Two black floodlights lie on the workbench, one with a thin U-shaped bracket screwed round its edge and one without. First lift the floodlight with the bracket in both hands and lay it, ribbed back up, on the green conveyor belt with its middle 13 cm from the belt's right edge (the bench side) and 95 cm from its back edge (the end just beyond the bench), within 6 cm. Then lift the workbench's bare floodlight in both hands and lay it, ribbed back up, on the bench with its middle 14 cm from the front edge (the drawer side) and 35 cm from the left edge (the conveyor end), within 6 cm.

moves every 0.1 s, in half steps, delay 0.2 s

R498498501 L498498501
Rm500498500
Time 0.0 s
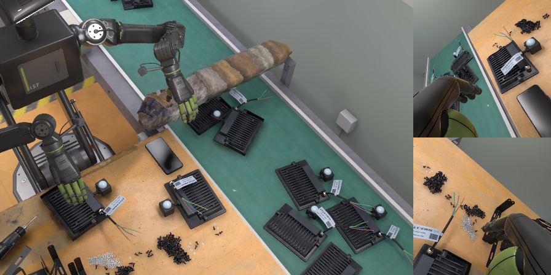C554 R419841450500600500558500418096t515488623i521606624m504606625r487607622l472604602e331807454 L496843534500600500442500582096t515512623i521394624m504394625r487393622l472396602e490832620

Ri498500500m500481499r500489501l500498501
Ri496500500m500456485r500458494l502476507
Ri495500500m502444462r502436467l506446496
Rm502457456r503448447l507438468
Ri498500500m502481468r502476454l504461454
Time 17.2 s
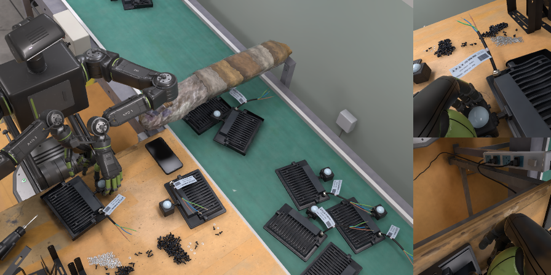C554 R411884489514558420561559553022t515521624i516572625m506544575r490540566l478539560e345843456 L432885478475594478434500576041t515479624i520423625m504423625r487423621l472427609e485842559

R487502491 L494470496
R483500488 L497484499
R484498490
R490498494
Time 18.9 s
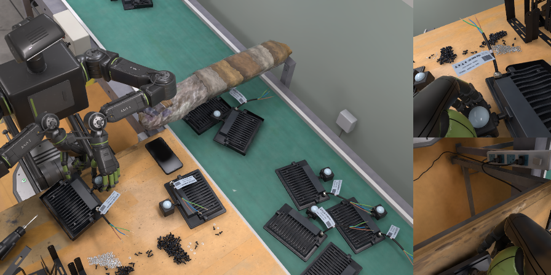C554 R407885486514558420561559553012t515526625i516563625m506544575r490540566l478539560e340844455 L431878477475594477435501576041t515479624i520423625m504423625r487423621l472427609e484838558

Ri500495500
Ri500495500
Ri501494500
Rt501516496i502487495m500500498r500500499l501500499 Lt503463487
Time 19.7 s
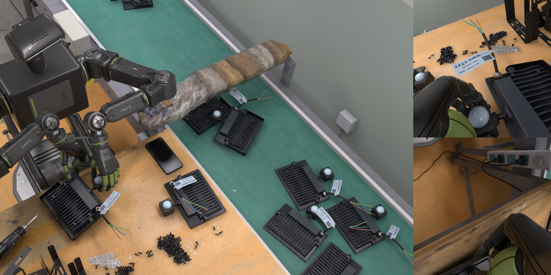C554 R407885486514558420561559553004t514528624i517552625m506544573r490540565l479539559e340844455 L431878477475594477435501576041t515479624i520423625m504423625r487423621l472427609e484837558

Rt507532487i505474485m500500497
Rt507524491i503481490m500500497r500500497
R499496503t506515496i501488495m500500497r500500497l500500498 L498494501500500500500
R497486499504500498500i501489495m500500497l500500498 L495482498501500497500
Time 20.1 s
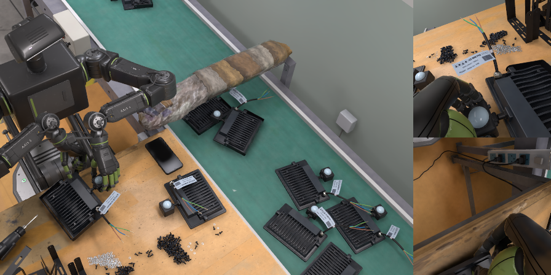C554 R407885486513557419561559552001t512532623i517552624m506544569r490540561l479540555e340844455 L431878477474594478434500575041t514479624i520423625m504423625r487422621l472427609e484838558

R494474496505500496500t507519494i503485493m500500497r500501497l500500498 L488468494505500496500e484472485
R488462493505500493500t508523492i504481491m500500497l500501498 L480452485509500491500e468454471
R482454486509500491500t507526490i503477488 L472440478510500489500
R476448483509500491500t505520492i499480489m500501498r499501499 L464432471511500486500
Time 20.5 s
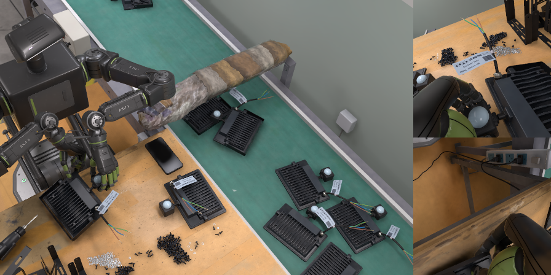C554 R406883485514558420562558553001t514532624i518553624m506544566r490540558l479540553e338843455 L430875476476595479434500576041t514479624i520423625m504423625r487423621l472427609e482835556

R472446478509500491500t506516494i502484492l500501499 L457434465513498485500
R467450473509500491500t507520493i504481491r499501499 L451438462513498485500
R466454470509500491500t507525490i504479489r500502499 L448446461513500485500
R466460470506500490500t506529487i505477487 L447454459513500485500
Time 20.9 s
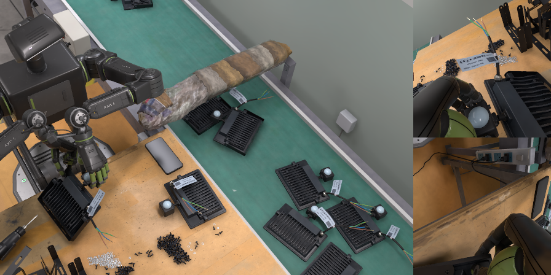C554 R402873482518562424565551557001t514533623i517552624m506545563r490542556l479541551e326840454 L424862470486598488434500575041t514479624i520423625m503423625r487423621l472427609e470823546

R466462472506500490500t506532485i506474485 L450456460512500488500e405456463
R481454483507500492500t506533484i506473484 L466448474509500491500e421450487
R497438495509498491500t505534484 L487434491504498494500e445458500
R516422506508498489500i505475485 L512420506502496495500e467464509
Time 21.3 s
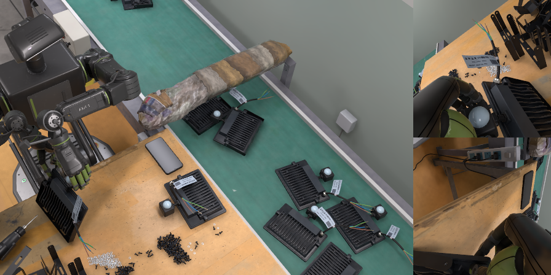C554 R394864475523565428568542560000t517532624i517550623m506545563r490543556l478542551e310841456 L413852461497600499434499575041t514479624i520423625m503423625r487423621l472427609e450815536

R529416515508496489500 L527412514501496497500e479458521
R547426524506492488500 L543420526501494497500e495454536
R562440532503490488500 L562436537501492497500e517464541
R575456542503488488500 L577450545501492497500
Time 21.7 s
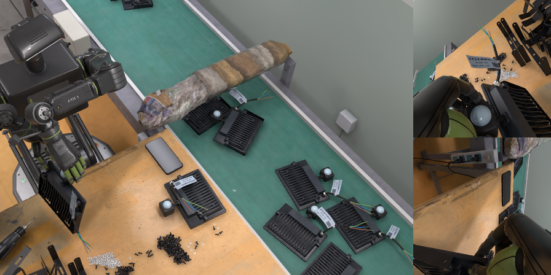C554 R396849475530568433570533564000t518532624i517550623m506545563r490543556l478542551e310837457 L414837460502600503433499574041t515479624i520423626m503423625r487423621l472427609e441806537

R586468545501486488500 L588462549503490496500
R590478548501484488500 L591472552503490496500
R590484550500482487500e573488505 L593478555503490496500e557492550
R591490552498482487500 L596482556505490496500e555494554
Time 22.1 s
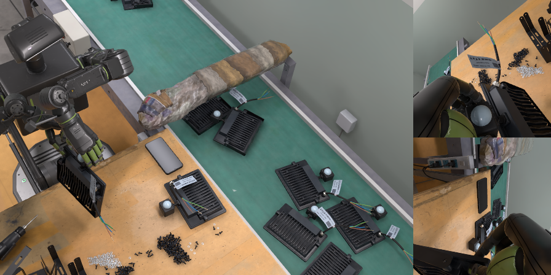C554 R412839483542567438566525571000t518532624i518550623m506545563r490543556l478542551e325832456 L429826469505600506428500570041t515478624i520423626m503423625r487423621l472427609e448800546

R589492553498484487500t503535483i505475485 L597486558505490496500e554500552
R589496551500484487500 L595488559503488496500e551502555
R587496552501482488500 L593488560503488496500e541492562
R586496554499482489500 L594490562505488496500e536494565
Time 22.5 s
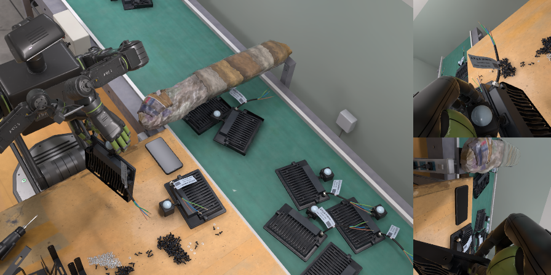C554 R432837494555562444558520579000t518532624i518550623m506545563r490543556l478542551e341829458 L450824480508599510424500565041t514479624i520423626m503423625r487423621l472427609e460799556

R583496558498484487500 L592490562505490497500e537502560
R580500557501484488500 L588492564505490497500e538510555
R580500557501482488500 L587494567505488496500e536512556
R578502560501482488500t502534483 L586494568505488496500e533514555
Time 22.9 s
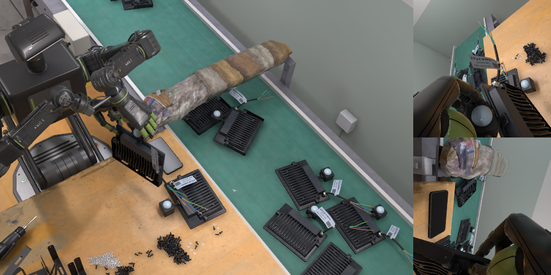C554 R452836506566558451550515585000t518532624i517550623m506545563r490543556l478542551e358830463 L470823493510598514419500559041t515479624i520423625m503423625r487423621l472427609e468799569

R576502561501484488500 L585494570505488496500e530516554
R575502564501484488500e557502541 L583496571505488496500e528518553
R572504563502484490500e546478545 L581496572507488497500e525518552
R572504563502482490500e539464550 L579494573507488497500e522518551
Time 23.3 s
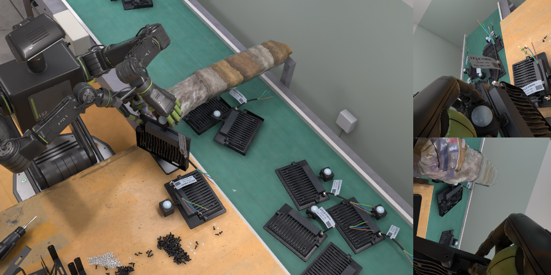C554 R470836519575553461540511591000t518533623i517550623m506545563r490543556l478542551e373832471 L489823508512597519414501552041t515479624i520423625m503423625r487423621l472427609e475802581

R571506561501482488500e539468554 L578498571505486496500e519520549
R569510560502484490500t501533483e541478558 L578504569505488496500e518522547
R565518557502486490500e544490559 L572510567507488497500
R555528549502486490500e539508548 L561522557505490497500
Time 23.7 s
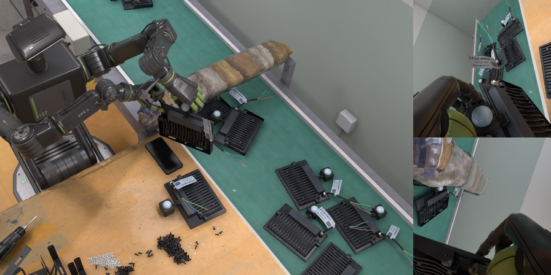C554 R487838533583548471528508596000t518533623i517551624m506545563r490543556l478542551e382826483 L507824523514596525410501544041t515479625i520423625m503423625r487423621l472427609e480806592

R541538540503488492500e536522538 L547534546504492498500
R527546529502490495500e527528525 L532542535504492498500
R515550522503492496500t500532485i506473484e519532513 L519544526
R507542514503494496500 L510536515502496499500
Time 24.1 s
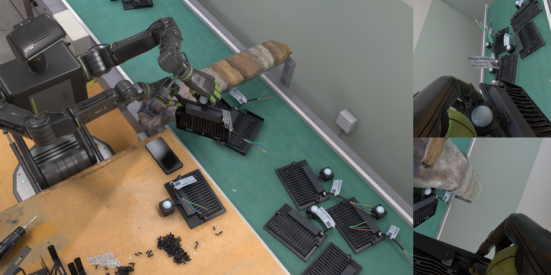C554 R501844545588544480519505598000t518533623i517551624m506545563r490543556l478542551e390826493 L521830536514594530407501538041t516479625i520423625m503423625r487424621l472427609e484811601

R503528512 L504524509
R499512507 L500508504
hold
Lt501463486
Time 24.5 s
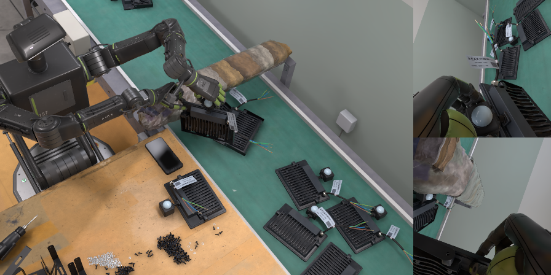C554 R504853548589543485515503599000t518533623i517551624m506545563r490543556l478542551e393832495 L525840540514594532406502535041t516479625i520423625m503423625r487424621l472427609e486816605

hold
hold
L497492499e494488505
Le485474510
Le479466508
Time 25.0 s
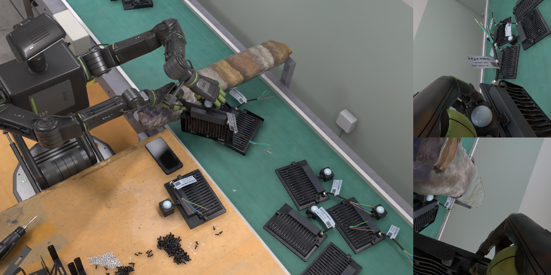C554 R504854548589543485515503599000t518533623i517551624m506545563r490543556l478542551e394832495 L525840540513594532406501535041t516479625i520423625m503423625r487424621l472427609e487817605

Le476462509
Le475462508
L497490499e474464506
L498490501499500498500e473464504
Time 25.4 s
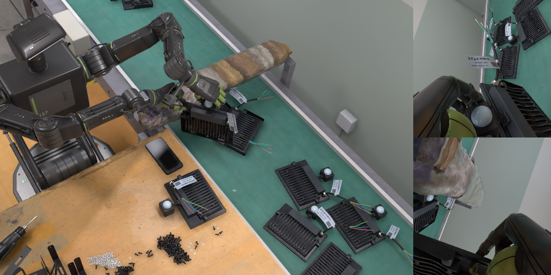C554 R504854548589543485515503599000t518533623i517551624m506545563r490543556l478542551e394832495 L525840540513594532406501535041t516479625i520423625m503423625r487424621l472427609e483810607

Rt500532484i506472483 Lt500463486i501522495e475468503
Lm501510499
hold
hold
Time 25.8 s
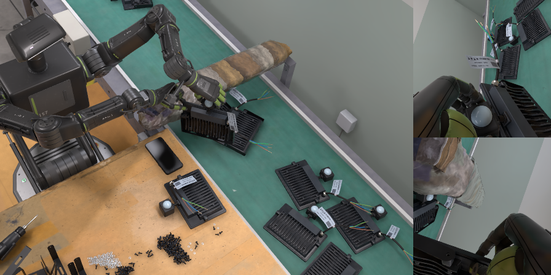C554 R504853548589543485515503599000t517533623i517551624m506545563r490543556l478542551e394832495 L525840540514594532406502535041t516479625i520423625m503424625r487424621l472427609e477802607

R496512500 L497506499501500502500
R496526500 L497520499e519526502
R496540500 L499538498501500502500e531544505
R496552502 L499550498500500504500e534552506
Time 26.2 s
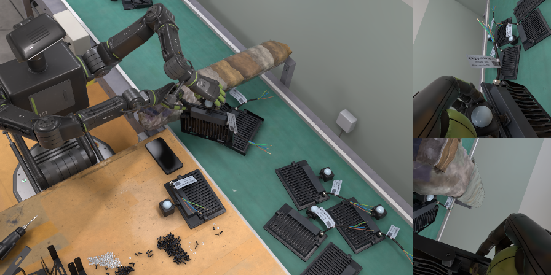C554 R504854548589543485515503599000t517533623i517551624m506545563r490543556l478542551e394833495 L525841540513594532406501535041t516479625i522424626m504423625r487424621l472427609e477802607

R496562502e506540495 L500560500501500506500e533554504
R495566503499498498500e508560494 L499564498503500505500e532556502
R495562503e506570495 L499564498503500505500e529554500
R496558500e505570497 L501560497503500505500e521544499
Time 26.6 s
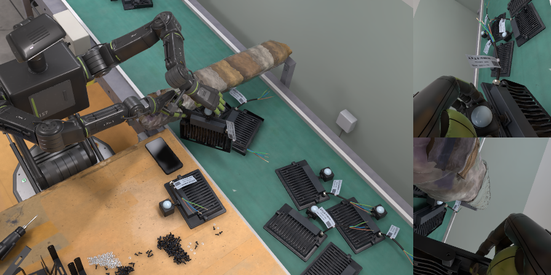C554 R504866548589543485515503599000t517534623i517551624m506545563r490543556l478542551e394838494 L525853540511594532406499535041t516479625i522424626m504423625r487423622l472427609e484813608

R496546500501500502500t499532485e503552501 L503548496503500507500e515534495
R496532500 L502538495505500511500e512528488
R494522501501500502500 L502532495505500515500
R496516500504500503500 L501526493507500514500
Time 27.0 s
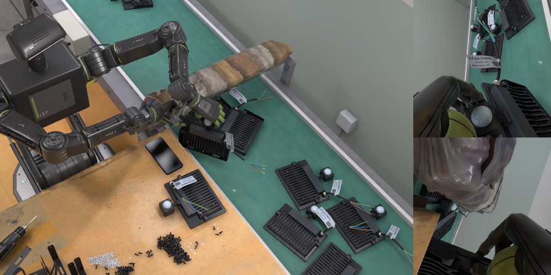C554 R504879548589543485515503599000t517534623i517552624m506545563r490543556l478542551e395851492 L526867540507593535406495535041t515479625i522424626m504423626r487423622l472427609e489823607

R496508497 L501516493505500511500
R496504500501502502500 L500512496505500511500
R496502500 L501508497503500510500
L501506497503500510500
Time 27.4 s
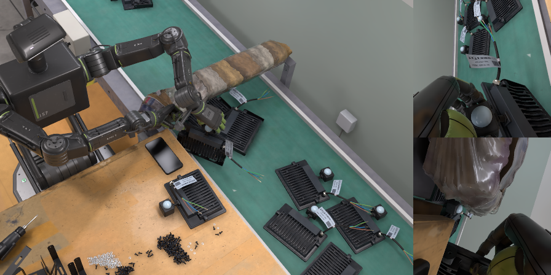C554 R504884548588545486515501599000t517534623i517552624m506545563r490543556l478542551e395854492 L527874539499592539407484534041t515479625i522423626m504423626r487423622l472427609e490825603

R497498499 L500502496503500510500
R496498497500500500500 L498502496504500509500
L498502496503500507500
R496498500500500500500 L498502496502500508500
